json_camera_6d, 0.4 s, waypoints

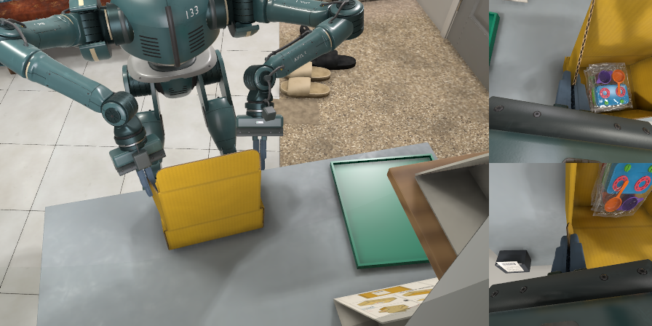R -219 62 1088, 22 85 47, 86 -40 31, 2. L 37 4 1135, 1 98 19, -100 1 1, 2. Base. Camera 1824, -1 -62 -79
{"right": {"position": [-0.219, 0.062, 1.088], "rotation": [-0.450, -0.340, 0.826, 0.865, -0.398, 0.307], "gripper": 0.002}, "left": {"position": [0.037, 0.004, 1.135], "rotation": [-0.005, 0.192, -0.981, -1.000, 0.008, 0.006], "gripper": 0.002}, "base": [0.000, 0.000, 0.000]}

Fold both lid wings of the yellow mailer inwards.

{"right": {"position": [-0.204, 0.056, 1.104], "rotation": [-0.222, -0.334, 0.916, 0.966, -0.206, 0.159], "gripper": 0.000}, "left": {"position": [0.017, 0.007, 1.144], "rotation": [0.178, 0.091, -0.980, -0.966, 0.208, -0.156], "gripper": 0.000}, "base": [0.000, 0.000, 0.000]}
